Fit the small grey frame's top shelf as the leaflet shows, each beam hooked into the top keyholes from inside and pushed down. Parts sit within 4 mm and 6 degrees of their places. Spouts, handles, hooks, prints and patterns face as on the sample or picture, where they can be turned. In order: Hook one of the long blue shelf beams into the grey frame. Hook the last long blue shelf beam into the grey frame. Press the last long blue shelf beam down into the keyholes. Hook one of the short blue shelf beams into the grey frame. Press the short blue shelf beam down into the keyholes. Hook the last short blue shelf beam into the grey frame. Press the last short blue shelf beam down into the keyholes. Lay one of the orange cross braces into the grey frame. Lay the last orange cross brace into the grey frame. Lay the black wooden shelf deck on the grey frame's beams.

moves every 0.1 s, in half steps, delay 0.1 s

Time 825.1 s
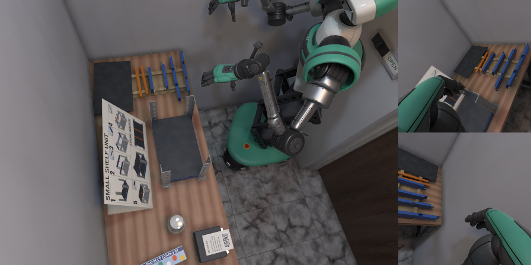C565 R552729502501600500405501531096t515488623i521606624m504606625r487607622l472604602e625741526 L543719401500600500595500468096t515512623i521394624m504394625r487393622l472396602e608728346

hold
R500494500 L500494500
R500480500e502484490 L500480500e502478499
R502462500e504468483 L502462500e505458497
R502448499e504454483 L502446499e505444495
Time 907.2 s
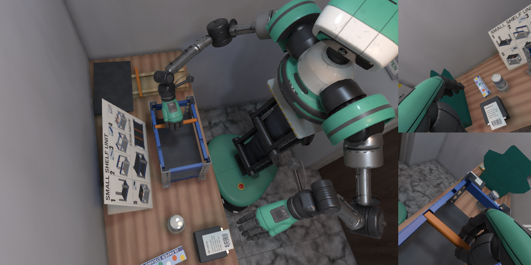C565 R504762376503600499537498407013t516533625i521562626m504560625r488557622l472558610e544714461 L564700274500600500593500536096t515512623i521394624m504394625r487393622l472396602e652706273

R500482500t500499500i500503500m500503500r500503500l500503500
R500462500t500498500i500503500m500503500r500503500l500504500
R500442500t500492500i500507500m500507500r500509500l501508500
R502430500i500505500r500509500l500508500
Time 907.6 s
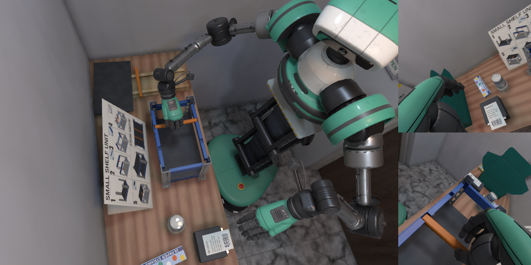C565 R504757376503600499536498407018t516531625i521565626m504563625r488561622l473562610e544712461 L564700274500600500593500536096t515512623i521394624m504394625r487393622l472396602e652706273

R502422500t499495500m500505500r500507500l500508500
R500422500l499505500
R500434500
R500452500
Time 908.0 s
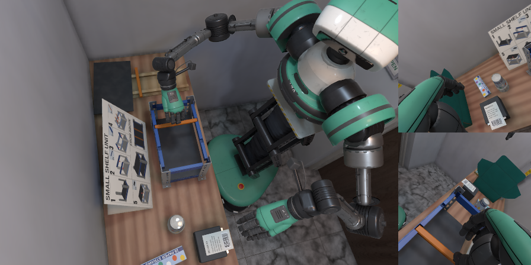C565 R504741376503600499537498407030t515525625i521570626m504569625r488570622l473571610e541708462 L564700274500600500593500536096t515512623i521394624m504394625r487393622l472396602e652706273

R500474500
hold
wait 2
B502498505
B510491518
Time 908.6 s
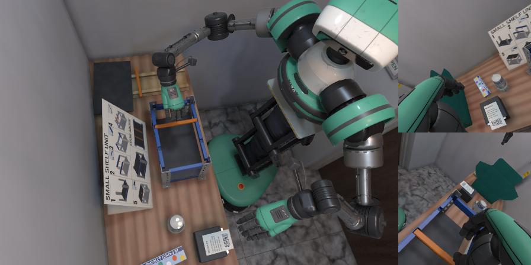C565 R504736376503600500537498407030t515525625i521570626m504569625r488570622l472572610e540706462 L564700274500600500593500536096t515512623i521394624m504394625r487393622l472396602e652706273

B520482537
B528474552
B533471560
B533471559
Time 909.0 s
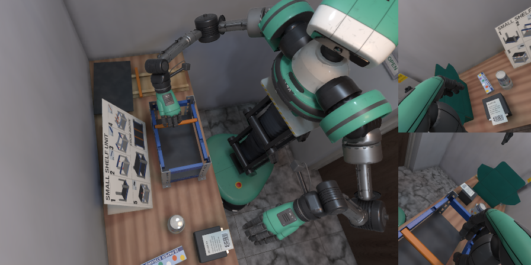C565 R498736368502600500545499411030t515525625i521570626m504569625r488570622l472572610e525706457 L569700271499600500590501544096t515512623i521394624m504394625r487393622l472396602e654706279

R498500500 B529474552
B520481538
B509492519
hold
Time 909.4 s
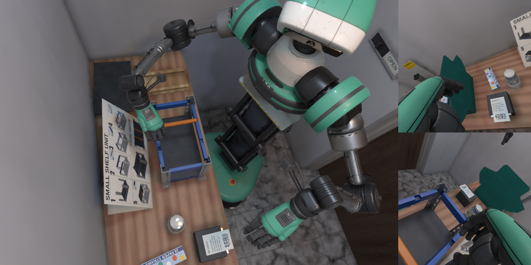C565 R485737355504600500558498419030t515525625i521570626m504569625r488570622l472572610e500706446 L568700270501600500582500557096t515512623i521394624m504394625r487393622l472396602e655706290

hold
hold
hold
hold
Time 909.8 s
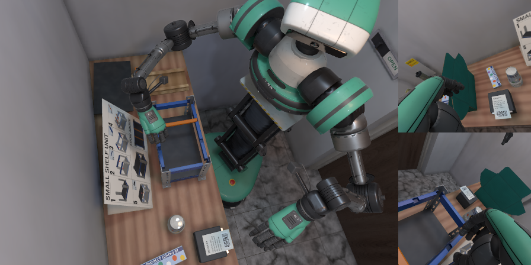C565 R488736353503600500559499419030t515525625i521570626m504569625r488570622l472572610e500706445 L572700269499600500581500558096t515512623i521394624m504394625r487393622l472396602e656706290

hold
hold
hold
hold
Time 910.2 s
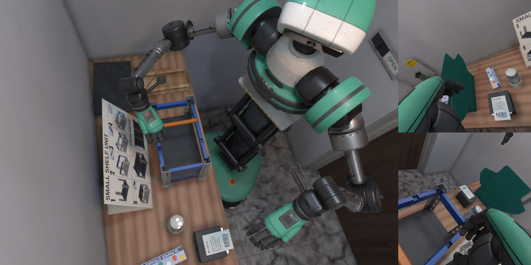C565 R486737354503600500559498419030t515525625i521570626m504569625r488570622l472572610e500706445 L570700269500600500582500558096t515512623i521394624m504394625r487393622l472396602e655706290

hold
Re503508497
Re512524486
Re520540478
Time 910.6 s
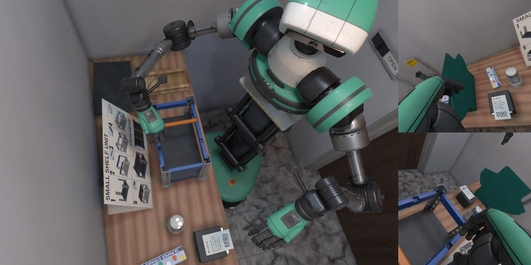C565 R486736353503600500559498419030t515525625i521570626m504569625r488570622l472572610e500706445 L571700269500600500582500558096t515512623i521394624m504394625r487393622l472396602e656706290

Re525544473
Re527544468
Re529540466
R500502502e527534468
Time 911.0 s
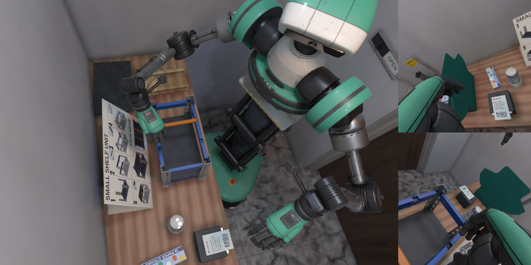C565 R486736353503600500559498419030t515525625i521570626m504569625r488570622l472572610e505715440 L571700269500600500582500558096t515512623i521394624m504394625r487393622l472396602e655706290

Re515518481
hold
hold
hold
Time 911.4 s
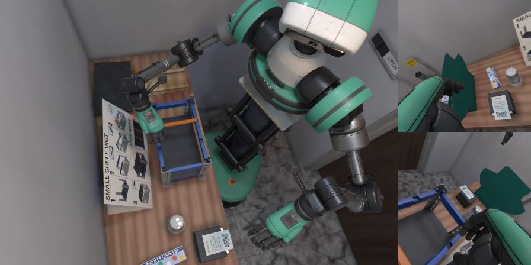C565 R486736353503600500559498419030t515525625i521570626m504569625r488570622l472572610e509720436 L570700269500600500582500558096t515512623i521394624m504394625r487393622l472396602e656706290

R496498517500510500500t500503500i500498500r500497500l500497500
R489500536500520500500t501508498i500496499m500498499
R482502555502530500500t500502500i500497500m500498500
R478502569502536500500t500504499i500498499m500499500
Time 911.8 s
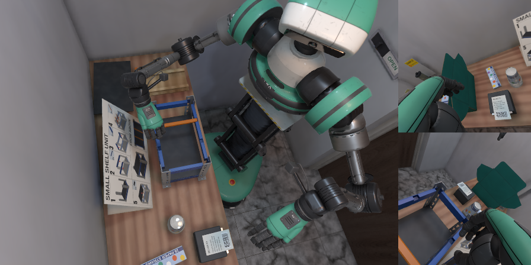C565 R485737358503600500551499414023t515529624i521567625m504569625r488567622l472569610e509721440 L571700269500600500582500558096t515512623i521394624m504394625r487393622l472396602e655706290

R477500575500538500500t500508498i499496499m500499500
R477500575500538500500t499500500i500499500m499500500
R477502573500540500500t500496501i500501501m500498500
R477502573502540500500
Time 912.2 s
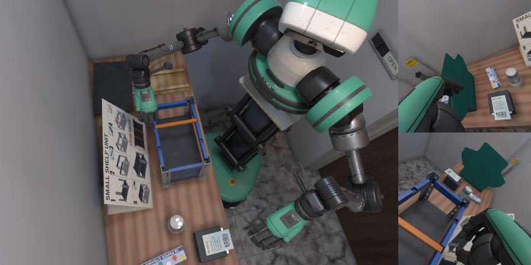C565 R480737374503600500525499403019t515532623i521564625m504568625r488567622l472569610e513723455 L570700269500600500582500558096t515512623i521394624m504394625r487393622l472396602e655706290

R477502575502538500500
R475502574500538500500
R475502574500540500500t500499500e537502555
R477500575502540500500e538504547
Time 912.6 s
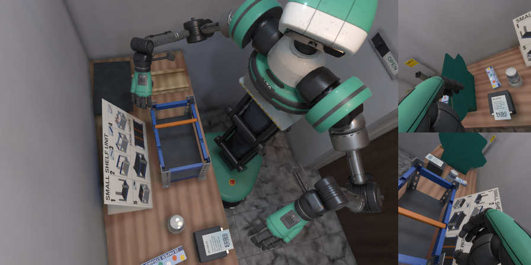C565 R474737389502600499496499400023t515528624i521566626m504566625r488567622l472569610e520723470 L571700269500600500582500558096t515512623i521394624m504394625r487393622l472396602e655706290

R477500573502540500500
R477502573502538500500
R477502573502538500500
R477502573502540500500
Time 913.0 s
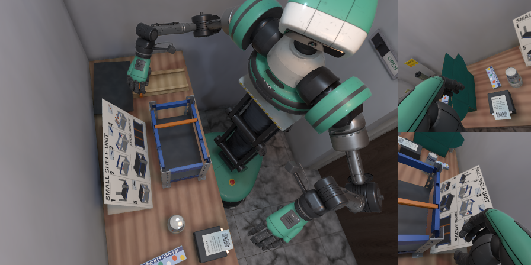C565 R469738405502600499467500406023t515528624i521566626m504566625r488567622l472569610e528724480 L571700269500600500582500558096t515512623i521394624m504394625r487393622l472396602e655706290

R477502573502540500500
R477502575502540500500
R477502575502538500500
R475504572500538498500
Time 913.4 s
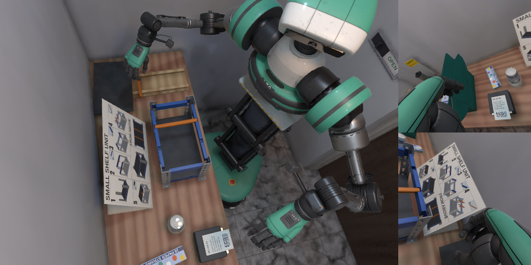C565 R464738421501600499441500419023t515528624i521566626m504566625r488567622l472569610e536725485 L571700269500600500582500558096t515512623i521394624m504394625r487393622l472396602e655706290

R475506572500540498500
R477512575502540500500
R477524575502540500500
R477542575502538500500
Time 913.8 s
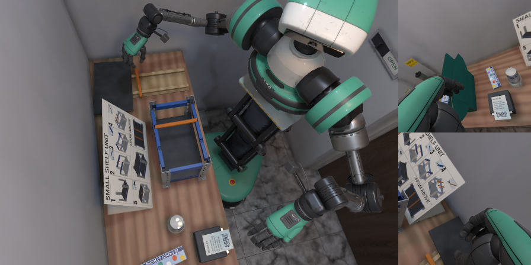C565 R459740436501600499420500440023t515528624i521566626m504566625r488567622l472569610e543727486 L570700269500600500582500558096t515512623i521394624m504394625r487393622l472396602e655706290

R479566567502532500500
R482588555502526500500
R486604538502516500500
R492612523
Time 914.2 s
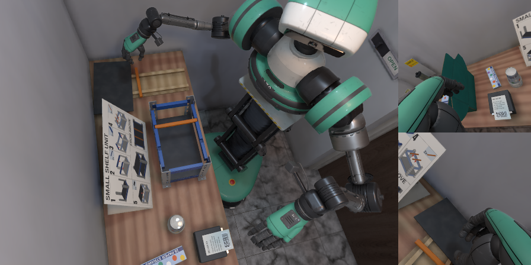C565 R454755449501600499409501459023t515527624i521566626m504566625r488567622l472569610e551731485 L571700269500600500582500558096t515512623i521394624m504394625r487393622l472396602e655706290

R497616514
R496614509500500500500
R496604507
R499588506
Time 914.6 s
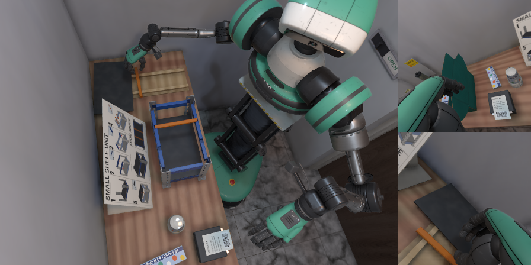C565 R453779453502600499408502460023t515527624i521566626m504566625r488567622l472569610e555734482 L571700269500600500582500558096t515512623i521394624m504394625r487393622l472396602e655706290

R499570504
R499550504
R500526502
R500508500
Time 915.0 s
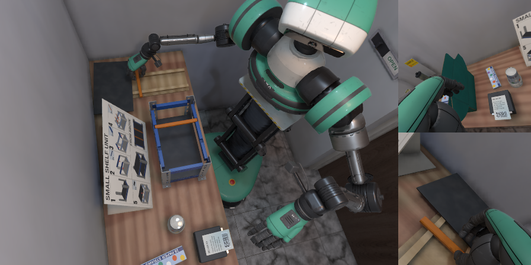C565 R453793454502600499408501460023t515527624i521566626m504566625r488567622l472569610e556736479 L570700269500600500582500558096t515512623i521394624m504394625r487393622l472396602e655706290

hold
hold
R497520497
R495542495500500502500
R497544495
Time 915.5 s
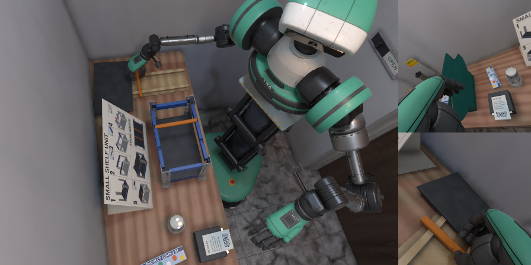C565 R453795453501600500408501460023t515527624i521566626m504566625r488567622l472569610e556737478 L571700269500600500582500558096t515512623i521394624m504394625r487393622l472396602e655706290

R499532498
R498516500
R500506500
hold
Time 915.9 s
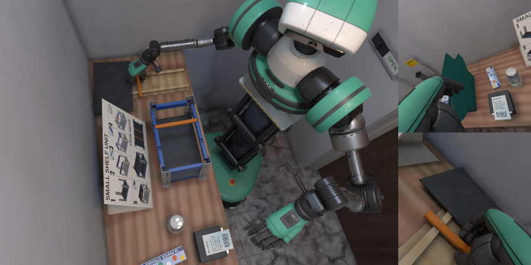C565 R452802453501600499408500460023t515527624i521566626m504566625r488567622l472569610e555738476 L570700269500600500582500558096t515512623i521394624m504394625r487393622l472396602e655706290

hold
Rt500505500i500494500m500496500r500494500l500494500
hold
Rt500505500i500494500m500495500r500494500l500494500
Rt500504500i500494500m500495500r500494500l500493500
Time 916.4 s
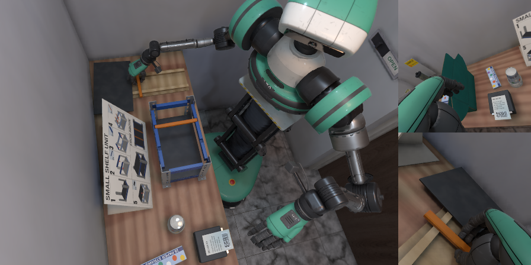C565 R452802453500600499408500460017t515531624i521562626m504563625r488562622l472564610e555738476 L571700269500600500582500558096t515512623i521394624m504394625r487393622l472396602e655706290

Rt500499500i500499499m500495500r500494500l500494500
Rm500495500r500494499l500493499
Rm500495500r500494499l500495499
Rt500506499i500497500m500500499r500498500l500499500
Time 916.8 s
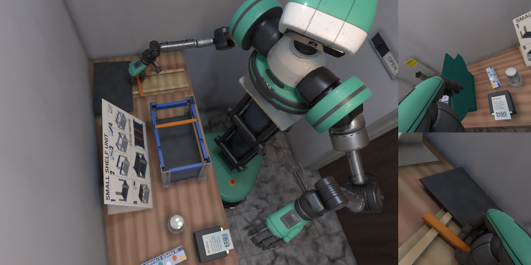C565 R452802453500600499408500460014t515530625i521560625m504557625r487555622l472556609e555738476 L571700269500600500582500558096t515512623i521394624m504394625r487393622l472396602e655706290

Rt501514497i500493499m500500499
Rt501520494i499491497m500499498r500499499
Rt501519493i499490496m500496498r500497499
Rt501519494i499489496m500495498l500499500
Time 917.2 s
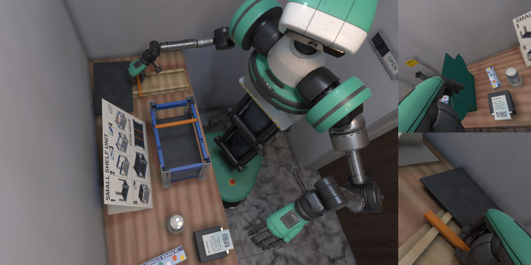C565 R452802453501600499408500460011t515532625i521559626m504557625r487554622l472555609e555738476 L571700269500600500582500558096t515512623i521394624m504394625r487393622l472396602e655706290

R500490500t501518494i500488496
R500472500r501496498
R500454500i499488496
R500442500
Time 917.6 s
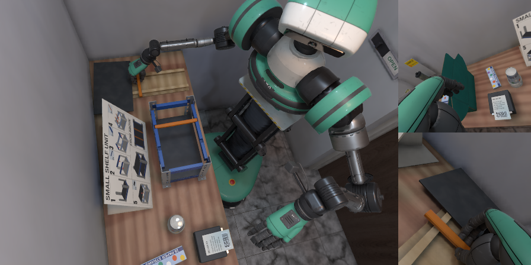C565 R452800453500600499408500460011t516533624i522559626m504557625r487553622l472554609e555737477 L570700269500600500582500558096t515512623i521394624m504394625r487393622l472396602e655706290

R500450500
hold
R500494500
hold
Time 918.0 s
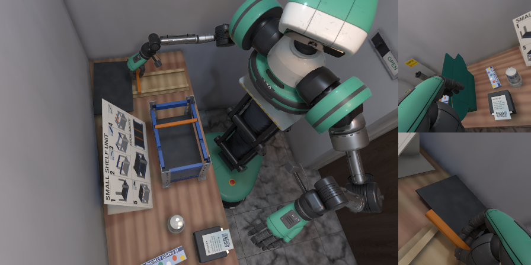C565 R453791453500600499408500460010t516533624i521559626m504557625r487553621l472554609e556736479 L571700269500600500582500558096t515512623i521394624m504394625r487393622l472396602e655706290

hold
Rt499518494r501498499
R500496498
R503474495
R507448489500498500500
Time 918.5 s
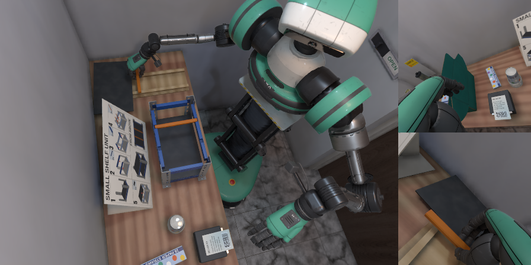C565 R452791453501600499408500460010t515533624i521559626m504557625r488553622l472554609e556736479 L571700269500600500582500558096t515512623i521394624m504394625r487393622l472396602e655706290

R511420482500496500500
R512402476500494500500
R517394467500490500500e493490513
R524396457500484500500
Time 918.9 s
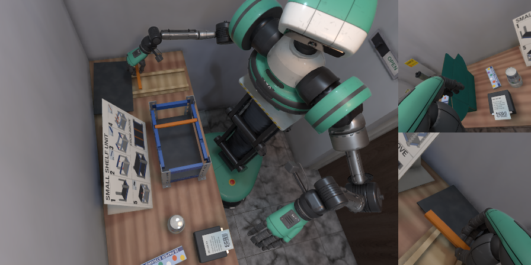C565 R454775449500600499409500458010t515533624i521559626m504557625r488553622l472554609e556734482 L570700269500600500582500558096t515512623i521394624m504394625r487393622l472396602e655706290

R530406446500474500500
R535420437500466498500
R538438431499462498500
R539454428498462500500
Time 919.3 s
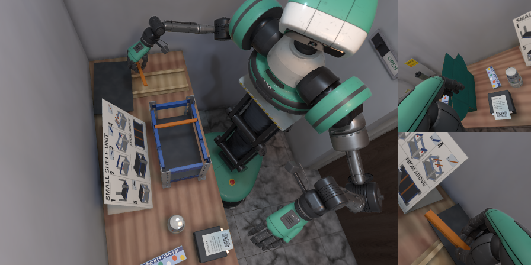C565 R460756438500600500418500443010t515533624i521559626m504557625r488553622l472554609e553732485 L571700269500600500582500558096t515512623i521394624m504394625r487393622l472396602e655706290

R540468426498460500500
R543476422498460500500
R543482420498460500500
R544486416500460500500
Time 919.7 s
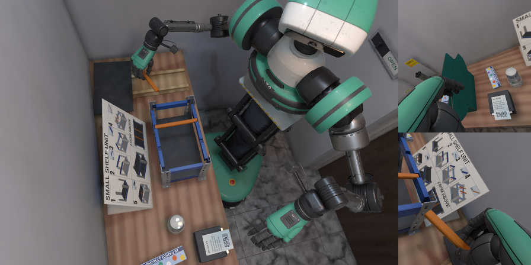C565 R469748423500600499437499422010t515533624i521559626m504557625r488553622l472554609e548730486 L571700269500600500582500558096t515512623i521394624m504394625r487393622l472396602e655706290

R547490415500460498500
R547494415499460498500
R547498413498460500500t499518494i500487496m500497499r500498499
R547500413498462500500e463506468
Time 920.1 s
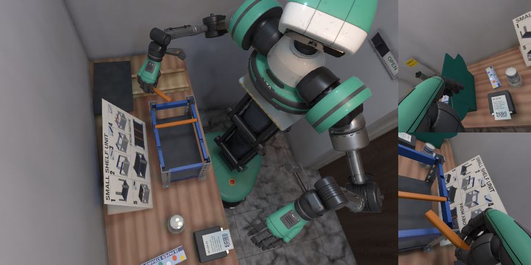C565 R479746405501600499462500407010t515533624i521559626m504557625r488553622l472554609e540728484 L571700269500600500582500558096t515512623i521394624m504394625r487393622l472396602e655706290

R550500412498462500500e461508457
R548500411498462500500e461508451
R548498411498460500500e460508446
R548500411498460500500e463510437
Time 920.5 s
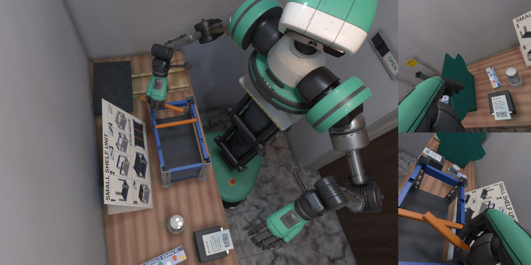C565 R489746387501600499490500401011t515532624i522559626m504557625r488555622l472554609e531729475 L571700269500600500581500558096t515512623i521394624m504394625r487393622l472396602e655706290

R548500411498462500500
R550500412498462500500
R550500412498460500500
R549502413498462500500
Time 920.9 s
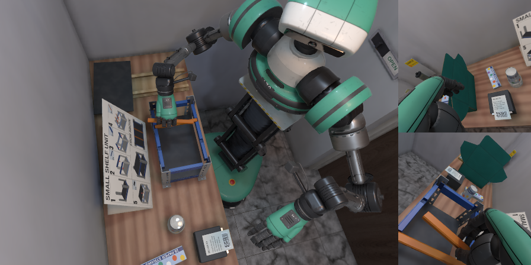C565 R500746368502600499519499402011t514532624i522559626m504557625r488555622l472554609e524731461 L570700269500600500582500558096t515512623i521394624m504394625r487393622l472396602e656706290

R542518426498468500500
R531536444498476500500
R516546469498486500500
R507542489
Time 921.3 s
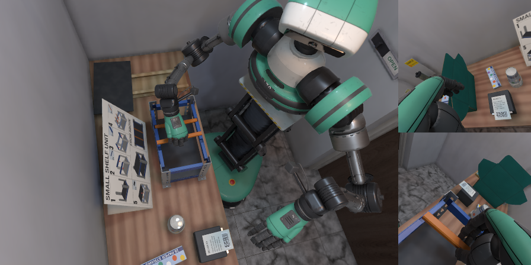C565 R509750353502600500542499409011t514532624i522558626m504557625r488555622l472554609e521732447 L571700269500600500582500558096t515512623i521394624m504394625r487393622l472396602e656706290

R502526500
hold
hold
hold
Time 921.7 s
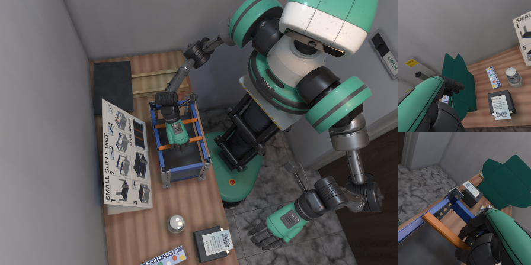C565 R510756351502600499544498410011t514532624i522558626m504557625r488555622l472554609e522733447 L570700269500600500582500558096t515512623i521394624m504394625r487393622l472396602e656706290

R502506500500508498500
R504512501500516498500
R501514502500514500500
R501510502
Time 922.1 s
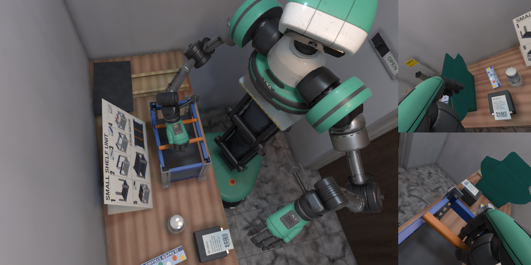C565 R510758351503600499539498408011t514532624i522558626m504557625r488555622l472554609e523734448 L570700269500600500582500558096t515512623i521394624m504394625r487393622l472396602e656706290

R500510500
R500512500t501517495i499488495
R500514500
R500514500
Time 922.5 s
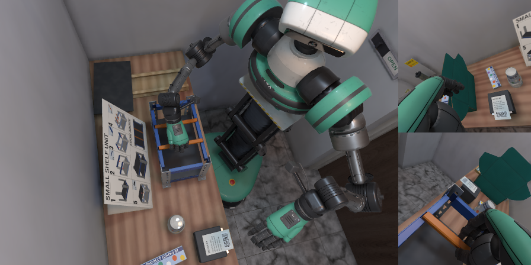C565 R510760351503600499536498407011t514532625i522558626m504557625r488555622l472554609e525734449 L571700269500600500582500558096t515512623i521394624m504394625r487393622l472396602e656706290

hold
hold
hold
R500500500t500509498i499494498m500499500r500498499
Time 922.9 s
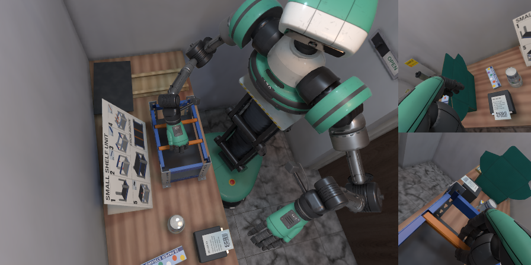C565 R510762351503600499536498407011t514532625i522558625m504557625r488554622l472554609e525735449 L571700269500600500582500558096t515512623i521394624m504394625r487393622l472396602e656706290

Rt499500500i500499500m500499500r500500501
Rt500499500i500501500m500501500r500501500l500501500
R500496500t500499500i500502500m500502500r500502500l500502500
R500476500t500499500i500502500m500503500r500503499l500503500e498500493
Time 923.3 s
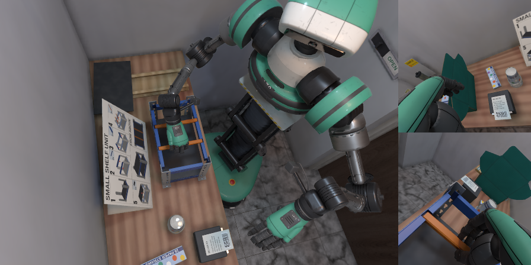C565 R510762351503600499536498407014t514529625i522559626m504558625r487555622l472555609e525735449 L571700269500600500582500558096t515512623i521394624m504394625r487393622l472396602e656706290

R500448502t500498500i500503500m500503500r500503500l500504500e492496492
R496420507500504500500t500493500i500508500m500509500r501509500l500511500
R490408516500510500500t501489499i500513500m500514500r500513500l499515500
R475426533500522500500t501486499i500516500m500514500r500516500l499517501
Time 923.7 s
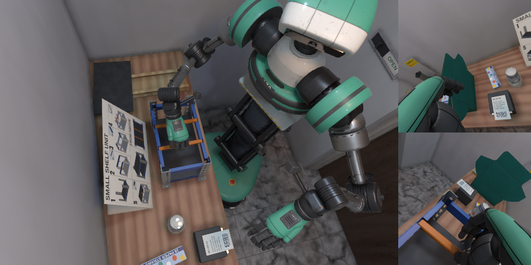C565 R509750352503600498534498406025t514525625i522566626m504565625r488562622l472563610e523733447 L571700269500600500582500558096t515512623i521394624m504394625r487393622l472396602e655706290

R463456548500532500500t500484499i500517499m500516500r500519500l498521500
R456482557498538501500t500483500i499517500m500518500r500521500l501520498
R456496559498538501500t500483500i499517500m500519500r500520500l501518496
R456500559500538500500t500483500i500517500m500519500r500519500l501515494
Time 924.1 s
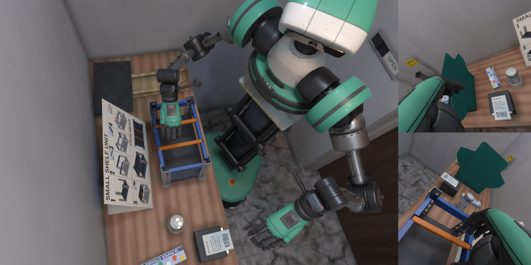C565 R501741362501600497511497401067t515505625i521588626m504587626r488587622l472590609e522731455 L570700269500600500582500558096t515512623i521394624m504394625r487393622l472396602e655706290

R456500557500538500500i500509500e523502547
R456500557500538502500i500505500e526502544
R456500557500538502500i500502500
R456500557500538502500
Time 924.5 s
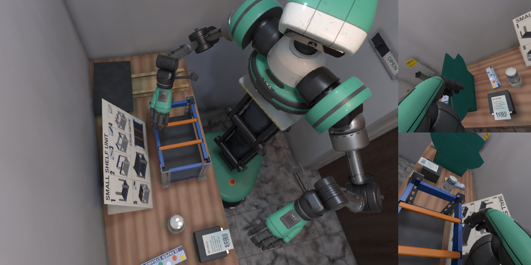C565 R492741374500600496484496401095t515491624i521601626m504602626r488602622l472601604e527732466 L571700269500600500582500558096t515512623i521394624m504394625r487393622l472396602e655706290

R456500557500538500500
R456500557500538500500
R456502557500538502500
R458504557500536502500
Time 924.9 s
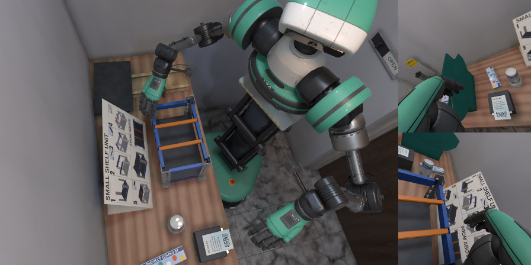C565 R483741386499600495457495410095t515491624i521601626m504602626r488602622l472602604e532731473 L571700269500600500582500558096t515512623i521394624m504394625r487393622l472396602e655706290

R458504557500536502500
R456506557500538500500
R457510555500538500500
R457514555500538502500
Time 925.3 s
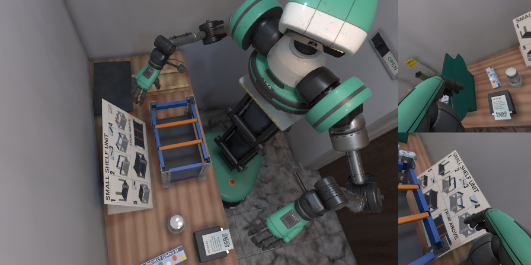C565 R473743398497600495434494425095t515491624i521601626m504602626r488602622l472602604e538731478 L571700269500600500582500558096t515512623i521394624m504394625r487393622l472396602e655706290

R456516557501538502500
R456518557501538502500
R456524557500538500500
R456528557500538502500
